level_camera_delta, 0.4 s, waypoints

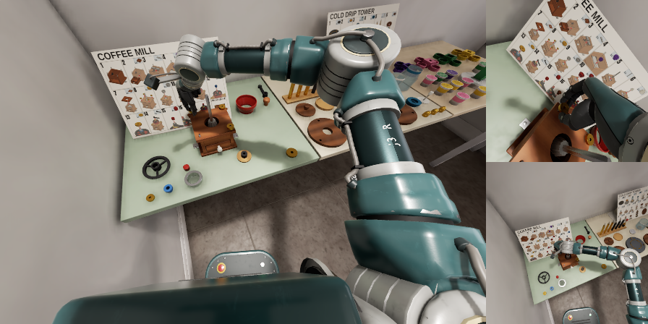R -182 380 470, 1 100 0, -56 1 83, 17, tips 15 29 124, 25 61 126, 7 61 125, -11 43 56, -22 42 51. Base. Camera 514, 0 84 54, 100 0 0

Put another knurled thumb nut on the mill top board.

R501505500500500500485t502511497i498492497m500497499r500500500l501499500 B500500500
